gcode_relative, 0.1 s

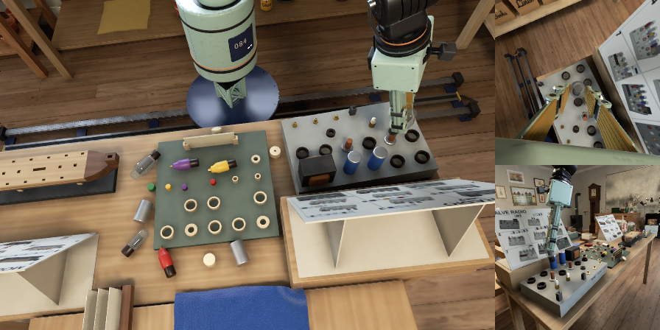R 833 -88 214, 23 20 -95, 38 -92 -10, 41. Base. Camera 963 -644 880, -39 27 -88, 68 73 -8

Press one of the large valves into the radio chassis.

G91 G1 X15.9 Y9.4 Z-6.0 A-0.4 B-1.6 C0.8 S31.3
